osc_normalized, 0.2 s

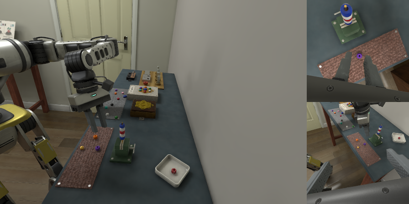R 376 -191 272, 15 84 -52, 96 -1 27, 110. L 481 85 102, 32 -8 -94, -23 -97 0, 25. Camera 789 -239 442, -32 81 -48, 91 41 9

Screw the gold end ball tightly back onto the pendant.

[0.000, 0.000, 0.000, 0.000, 0.000, 0.000, -1.00, -0.159, -0.112, -0.125, 0.050, 0.203, 0.000, 0.54]
